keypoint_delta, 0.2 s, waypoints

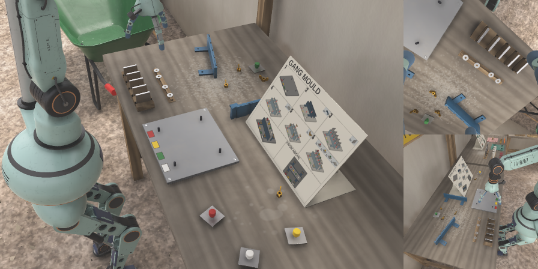R -174 765 1265, 0 100 0, -49 0 87, 142, tips 0 -82 147, 71 41 147, -71 41 147. Base. Camera 1076, 0 70 71, 100 0 0

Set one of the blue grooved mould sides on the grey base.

Rt500501500i499500500m501500500
